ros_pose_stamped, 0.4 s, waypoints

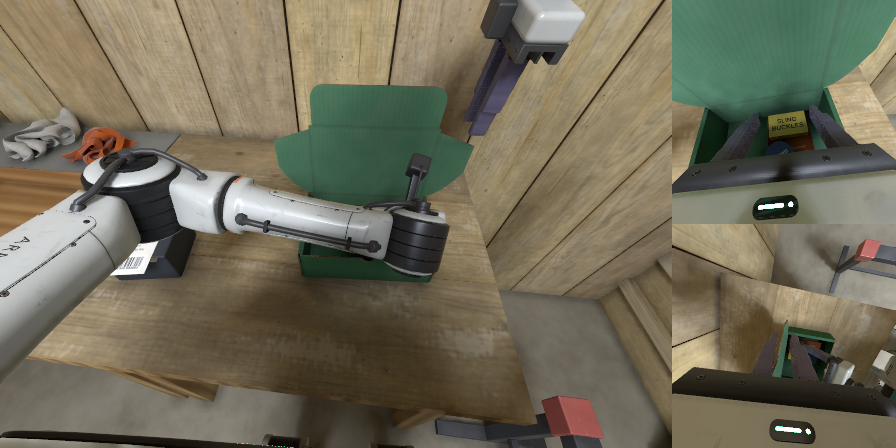R 570 -194 254, 12 0 -99, -99 -1 -12, 24. L 524 -68 77, 76 0 -65, -1 -100 -1, 93. Base. Camera 147 5 480, 65 4 -76, 6 -100 0
right_pose: {position: {x: 0.5702, y: -0.1944, z: 0.2537}, orientation: {x: -0.709, y: 0.703, z: -0.043, w: 0.045}}
right_gripper: {position: 0.0238}
left_pose: {position: {x: 0.5243, y: -0.0681, z: 0.0766}, orientation: {x: -0.908, y: 0.005, z: -0.418, w: 0.002}}
left_gripper: {position: 0.0929}
base: {forward: 0.0000, left: 0.0000, turn_left: 0.000}

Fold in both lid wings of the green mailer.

right_pose: {position: {x: 0.5703, y: -0.1943, z: 0.2537}, orientation: {x: -0.709, y: 0.703, z: -0.043, w: 0.045}}
left_pose: {position: {x: 0.4986, y: -0.0202, z: 0.1193}, orientation: {x: -0.922, y: 0.139, z: -0.359, w: 0.030}}
left_gripper: {position: 0.0759}
